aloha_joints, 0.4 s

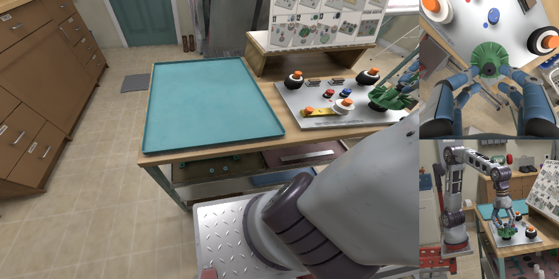R joints 60 11 100 0 70 -19, 562 -418 97, -1 1 -100, 76 -65 -1, 34, tips 18 -25 147, 18 25 147, -18 24 146, -18 -24 147. Torso joints 156. Base. Camera 318 179 317, 57 -9 -81, -16 -99 0
[1.039, 0.194, 1.740, -0.001, 1.217, -0.334, 0.27, 0.018, -0.025, 0.147, 0.018, 0.025, 0.147, -0.018, 0.024, 0.146, -0.018, -0.024, 0.147, 0.156, 0.000, 0.000, 0.000]

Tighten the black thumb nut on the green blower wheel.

[1.029, 0.209, 1.720, -0.002, 1.216, -0.828, 0.27, 0.018, -0.025, 0.146, 0.018, 0.025, 0.146, -0.018, 0.024, 0.146, -0.018, -0.024, 0.146, 0.156, 0.000, 0.000, 0.000]
